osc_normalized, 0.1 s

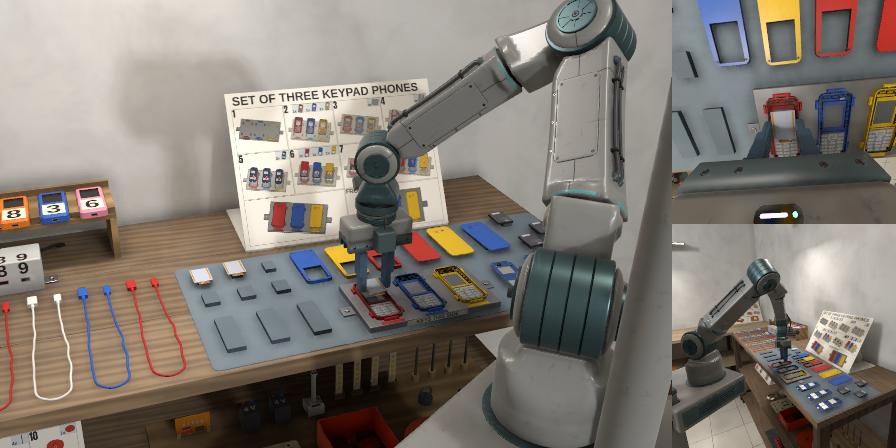R 449 -141 41, 0 -1 -100, -47 -88 0, 32. Base. Camera -242 778 716, 58 -68 -44, -76 -65 2

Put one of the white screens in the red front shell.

[0.005, -0.004, -0.019, 0.000, 0.000, 0.000, 0.45, 0.000, 0.000, 0.000]
